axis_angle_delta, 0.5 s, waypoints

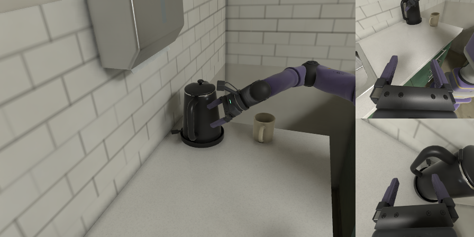R 405 -461 177, 68 -49 -54, -29 -86 42, 68. L 321 115 204, 6 -97 -22, -97 -1 -23, 68. Camera 780 282 649, -28 -82 -50, -93 36 -8

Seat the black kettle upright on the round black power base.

right position: 0.1 0.2 0.1
left position: 0.0 0.0 0.0; rotation: -0.71 -0.69 0.14 0.1
